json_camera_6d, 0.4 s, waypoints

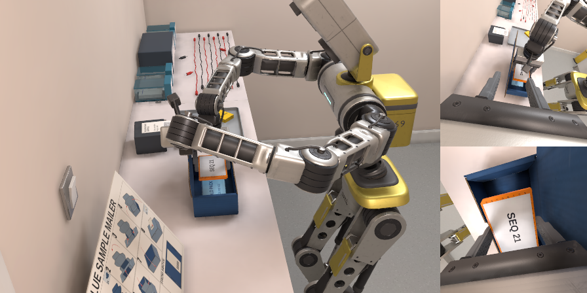R -24 59 1514, 5 85 52, -100 7 -2, 85. L -84 -19 1270, -2 6 100, 100 -7 3, 52. Base. Camera 1823, -4 -85 -52
{"right": {"position": [-0.024, 0.059, 1.514], "rotation": [0.056, 0.517, -0.854, -0.997, 0.072, -0.022], "gripper": 0.085}, "left": {"position": [-0.084, -0.019, 1.270], "rotation": [-0.070, -0.996, 0.062, 0.997, -0.068, 0.028], "gripper": 0.052}, "base": [0.000, 0.000, 0.000]}

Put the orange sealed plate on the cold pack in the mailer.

{"right": {"position": [-0.023, 0.077, 1.526], "rotation": [0.056, 0.518, -0.854, -0.998, 0.064, -0.027], "gripper": 0.083}, "left": {"position": [-0.084, -0.019, 1.271], "rotation": [-0.070, -0.996, 0.062, 0.997, -0.068, 0.028], "gripper": 0.052}, "base": [0.000, 0.000, 0.000]}
